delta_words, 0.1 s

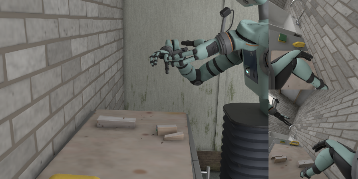R 115 197 1225, -5 72 -69, -70 -52 -49, 70, tips 13 -2 105, 18 80 105, 3 81 105. L 126 87 841, -81 10 58, 50 -42 76, 81, tips 13 10 103, 18 -89 104, 3 -89 105. Camera 411, 0 23 97, 100 0 0

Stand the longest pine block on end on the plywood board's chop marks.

R left 19 down 12 near 29 tipaway 8 ccw 4 tipleft 5 open 1t500500500i500500500m500501500 L right 0 tipaway 0
